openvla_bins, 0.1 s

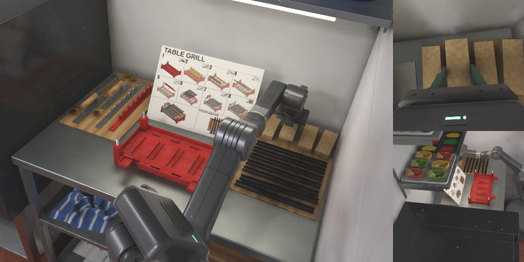R 372 -24 1538, 15 40 90, 91 31 -29, 55. Base. Camera 982, 6 -78 -62

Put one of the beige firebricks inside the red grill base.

124 118 114 128 128 128 103 128 128 128
